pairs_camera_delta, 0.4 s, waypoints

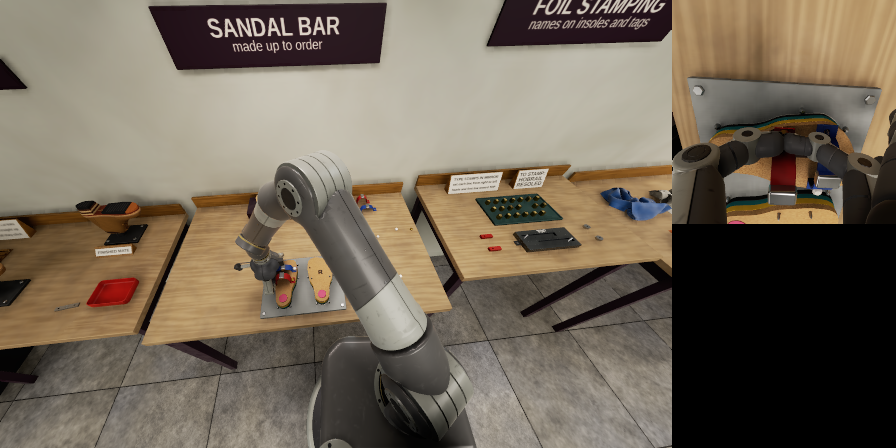R -250 227 892, 0 65 76, -12 -76 64, 0, tips 0 -11 155, 30 116 164, 0 8 157, -30 117 164. Base. Camera 1702, 0 -65 -76

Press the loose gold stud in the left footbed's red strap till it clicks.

position x=+3 y=+13 z=+13 rotation rx=+0.1 ry=+0.6 rz=+0.2 thumb thumb_x=+0 thumb_y=+1 thumb_z=+2 index index_x=+0 index_y=-8 index_z=+5 middle middle_x=+0 middle_y=-4 middle_z=+1 ring ring_x=+0 ring_y=-8 ring_z=+5 | base forward=+0 left=+0 turn_left=+0.0
